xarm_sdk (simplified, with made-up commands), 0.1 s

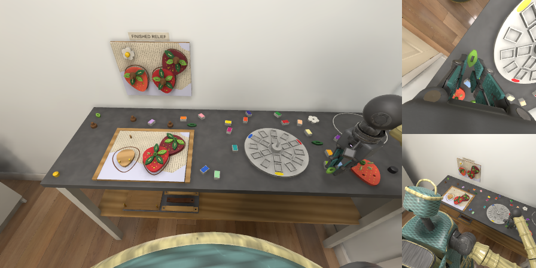R 417 -513 91, 0 -2 -100, 97 23 -1, 18. Base. Head -8 46. Camera 130 -12 611, 69 -10 -72, -14 -99 0
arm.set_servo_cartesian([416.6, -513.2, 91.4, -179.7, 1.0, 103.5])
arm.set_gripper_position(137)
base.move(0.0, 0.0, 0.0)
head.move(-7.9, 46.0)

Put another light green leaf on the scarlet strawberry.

arm.set_servo_cartesian([434.8, -448.7, 91.0, -180.0, 0.5, 119.5])
arm.set_gripper_position(86)
base.move(-0.1, -0.1, 0.0)
